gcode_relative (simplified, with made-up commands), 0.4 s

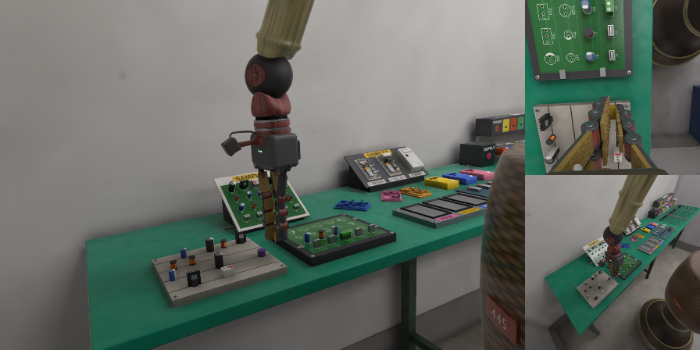R 466 -247 874, 0 0 -100, -49 87 0, 7. Base. Camera 438 401 1111, 8 -98 -20, -100 -6 -7

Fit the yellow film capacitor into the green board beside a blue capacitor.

G91 G1 X-67.6 Y-56.2 Z5.5 A0.0 B0.0 C0.0 S0.3
